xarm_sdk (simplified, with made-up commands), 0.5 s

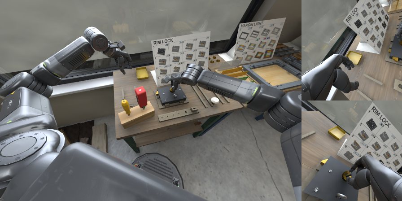R 558 64 79, 3 2 -100, 86 52 4, 6, tips 15 32 124, 16 62 125, 6 44 70, -10 41 62, -22 40 57. L 517 355 173, -9 -12 -99, -100 5 8, 46, tips 15 -17 124, 23 -77 125, 6 -77 126, -10 -40 66, -22 -39 59. Base. Head 21 51. Camera 97 30 559, 54 22 -81, 36 -93 -2
right.set_servo_cartesian([557.6, 64.2, 79.0, 177.7, -0.3, 121.1])
right.set_gripper_position(57)
right.move_thumb(15.3, 31.6, 124.3)
right.move_index(16.2, 62.4, 125.4)
right.move_middle(6.4, 43.8, 70.2)
right.move_ring(-9.7, 40.6, 62.4)
right.move_little(-21.7, 39.7, 56.5)
left.set_servo_cartesian([516.7, 354.5, 173.1, 175.4, -7.2, -92.4])
left.set_gripper_position(403)
left.move_thumb(14.7, -16.6, 124.3)
left.move_index(23.5, -76.9, 125.3)
left.move_middle(6.3, -77.3, 125.7)
left.move_ring(-9.9, -40.5, 66.2)
left.move_little(-21.7, -39.3, 59.2)
base.move(0.0, 0.0, 0.0)
head.move(21.0, 50.8)

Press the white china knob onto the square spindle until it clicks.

right.set_servo_cartesian([556.9, 64.4, 86.2, 177.7, -0.3, 121.1])
right.set_gripper_position(59)
right.move_thumb(15.4, 31.6, 124.3)
right.move_index(15.7, 62.6, 125.0)
right.move_middle(6.5, 43.6, 73.9)
right.move_ring(-9.7, 40.5, 66.0)
right.move_little(-21.3, 39.1, 59.4)
left.set_servo_cartesian([516.7, 354.6, 173.0, 175.4, -7.1, -92.4])
left.set_gripper_position(404)
left.move_thumb(14.6, -16.8, 124.3)
left.move_index(23.4, -77.0, 125.3)
left.move_middle(6.3, -77.2, 125.7)
left.move_ring(-9.9, -40.5, 66.4)
left.move_little(-21.0, -39.7, 58.6)
base.move(0.0, 0.2, 0.0)
